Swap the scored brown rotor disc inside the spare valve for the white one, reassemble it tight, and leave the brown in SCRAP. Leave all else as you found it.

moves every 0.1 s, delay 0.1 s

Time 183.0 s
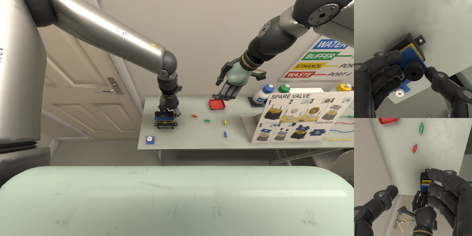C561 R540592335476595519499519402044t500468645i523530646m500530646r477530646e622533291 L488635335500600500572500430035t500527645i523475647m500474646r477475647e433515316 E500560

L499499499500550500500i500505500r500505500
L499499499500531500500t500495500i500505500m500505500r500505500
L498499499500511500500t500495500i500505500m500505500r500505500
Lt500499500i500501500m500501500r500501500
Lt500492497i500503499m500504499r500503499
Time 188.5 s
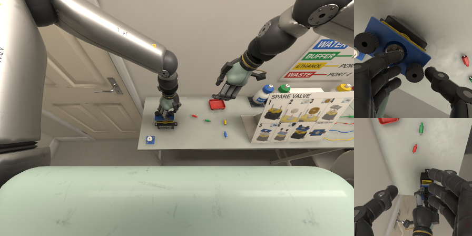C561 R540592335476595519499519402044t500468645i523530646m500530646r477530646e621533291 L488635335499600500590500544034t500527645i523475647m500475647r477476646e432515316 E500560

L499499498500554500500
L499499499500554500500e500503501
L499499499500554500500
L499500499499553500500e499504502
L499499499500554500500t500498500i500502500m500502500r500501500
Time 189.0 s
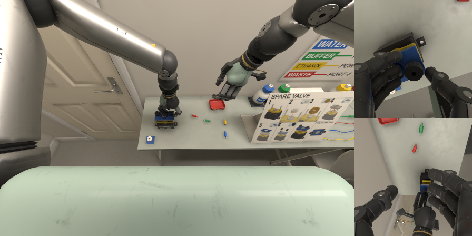C561 R540592335476595519499519402044t500468645i523530646m500530646r477530646e621533291 L488635335500600500584500446034t500527645i523475647m500475647r477476646e432515316 E500560

L498499499500554499500t500495500i500505500m500505500r500504500
L499499499500550499500t500495500i500505500
L499499499500531500500t500495500i500505500m500505500r500504500
L499499499500511500500t500495500i500504500m500505500r500504500
L499499499t500499500i500501500m500501500r500499500
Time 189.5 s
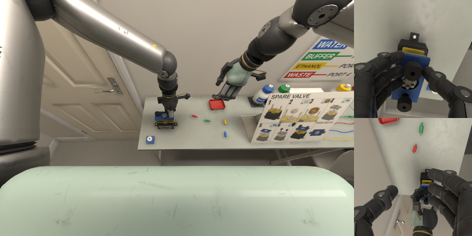C561 R540592335476595519499519402044t500468645i523530646m500530646r477530646e622533291 L488635335500600500512500401026t500522645i523480647m500479647r477479646e434512315 E500560

Lt500491496i500504498m500505498r500503499
L499500499500496500500t500483493i500507497m500509497r500507498
L499499499500477500500t500481492i500509497m500511496r500509497
L499499499500457500500t500480491i500508497m500513495r500508497
L499499501501447500500t500480491m500515495r500506498
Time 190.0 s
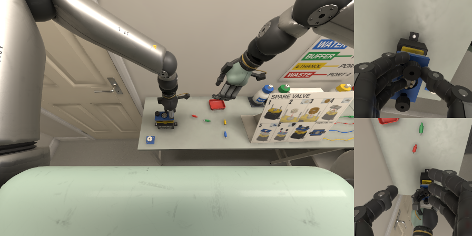C561 R540592335476595519499519402044t500468645i523530646m500530646r477530646e621533291 L488635334500600500524500403021t500518644i523488644m500479647r477486645e434513315 E500560

L499499502501445500500t500479490i500505498m500518494r500505498
L498499502501444500500t500482492i500503500m500517495r500503500
L497498502500445500500t500484494i500501501m500516496r500500501e493512503
L496498502500445501500t500486494i500499501m500515495r500498501
L496499501500444501500t500488495i500498501m500511497r500497501
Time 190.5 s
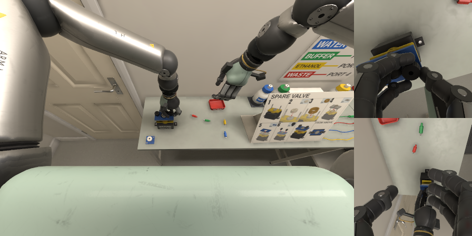C561 R540592336476595519499519402044t500468645i523530646m500530646r477530646e621533291 L488635334501600500595499469020t500517644i523493643m500479647r477492643e428521318 E500560

L496499501501444500500t500491497i500495502m500509498r500495502
L495499500501444500500t500494498i500495502m500508498r500495502
L495499500500444501500t500495498i500495501m500507498r500496501
L495499500500444501500t500495498i500497501m500506498r500497501e497510502
L496500499500445501500i500498501
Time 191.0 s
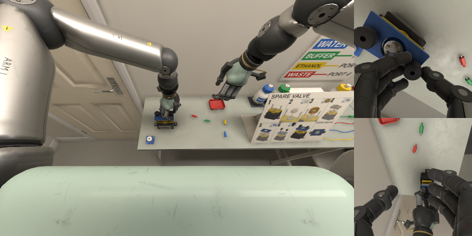C561 R539592335476595519499519402044t500468645i523530646m500530646r477530646e621533291 L488634335501600500575500566022t500520645i523488645m500480647r477486645e424528319 E500560

L496500499500445501500t500491497i500500501m500507498r500499500
L496499499500445501500t500488495i500502499m500508497r500502499
L495499498500445501500t500488496e498505501
L495500497500445500500t500488496i500502499e500500500
L496499497500444501500t500487496i500502500m500510497r500502500e499504501
